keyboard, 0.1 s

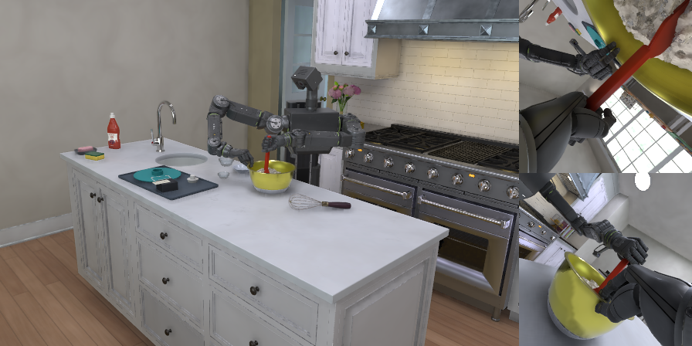R -30 601 2099, 58 79 -20, 75 -61 -26, 0, tips 12 30 104, 20 40 105, 6 42 104, -8 36 48, -18 35 43. L 32 494 2011, -42 3 -91, 91 -6 -42, 0, tips 29 -55 86, 18 -35 52, 5 -34 53, -8 -32 49, -19 -32 46. Base. Camera 711, 1 29 96, 100 -2 0

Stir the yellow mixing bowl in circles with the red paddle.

R> index 0 -1 -1 middle 1 1 1 ring 0 1 -1 little 0 0 -1 L> d20 r1 s6
